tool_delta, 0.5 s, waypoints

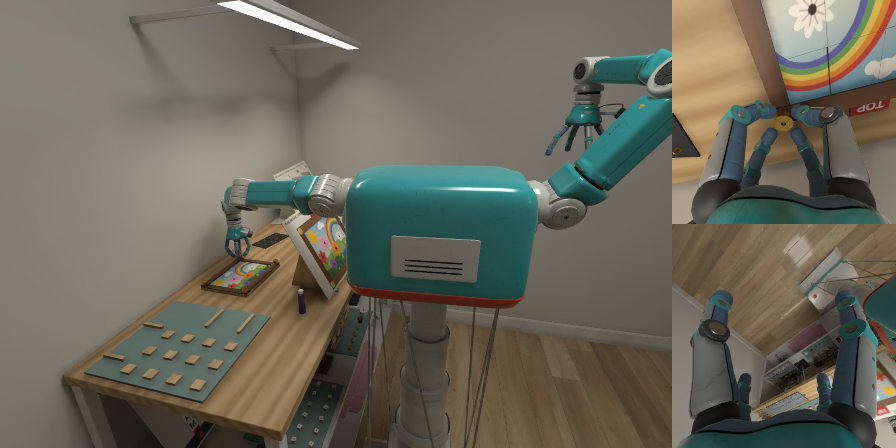R 682 190 1024, 0 100 0, -97 0 23, 126, tips 0 -73 123, 72 0 123, 0 72 123, -72 0 123. L -428 615 1337, 0 100 -1, 17 -1 -98, 27, tips 0 20 123, 20 0 123, 0 -20 123, -20 0 123. Base. Camera 654, -1 35 94, 100 4 0

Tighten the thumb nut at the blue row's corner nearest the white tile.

Ri500500500r500500500 L499500502500500531489t500493498i490500497m500508498r509500497 B500500500
